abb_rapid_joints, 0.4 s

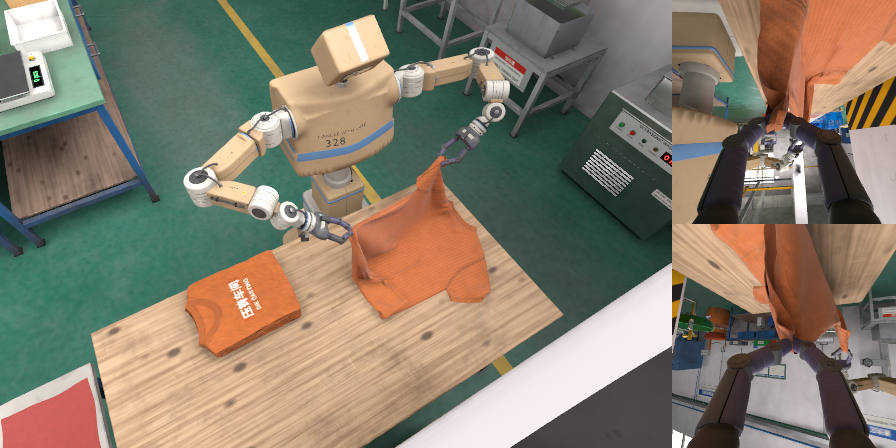R joints 92 66 -84 116 -41 19 -10, 424 -180 1107, 28 77 -57, -94 34 0, 0, tips 0 2 142, 0 11 150. L joints 98 88 -88 122 -57 42 -35, 299 281 1088, 7 -78 -62, 100 8 1, 0, tips 0 4 147, 0 -11 147. Torso joints 541. Base. Camera 996 -543 2178, -49 26 -83, 46 89 1
T_ROB_R: MoveAbsJ [91.7,66.5,-84.1,115.7,-41.3,18.9,-9.5], vmax, fine, tool0;
T_ROB_R: g_MoveTo 0.0;
T_ROB_R: Set_thumb [0.0,2.3,142.4];
T_ROB_R: Set_index [0.0,10.8,149.8];
T_ROB_L: MoveAbsJ [98.5,88.1,-88.4,121.8,-57.2,41.7,-34.7], vmax, fine, tool0;
T_ROB_L: g_MoveTo 0.0;
T_ROB_L: Set_thumb [0.0,3.9,147.1];
T_ROB_L: Set_index [0.0,-11.3,147.5];
Set_torso [541.0];
Set_base [0.0,0.0,0.0];

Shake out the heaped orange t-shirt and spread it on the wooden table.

T_ROB_R: MoveAbsJ [90.1,69.3,-85.7,118.0,-43.5,19.6,-14.2], vmax, fine, tool0;
T_ROB_R: Set_thumb [0.0,28.7,123.0];
T_ROB_R: Set_index [0.0,-41.0,106.2];
T_ROB_L: MoveAbsJ [96.6,88.5,-89.4,125.1,-55.5,38.8,-34.6], vmax, fine, tool0;
T_ROB_L: Set_thumb [0.0,-31.6,120.5];
T_ROB_L: Set_index [0.0,36.5,109.0];
Set_base [0.3,0.2,0.0];
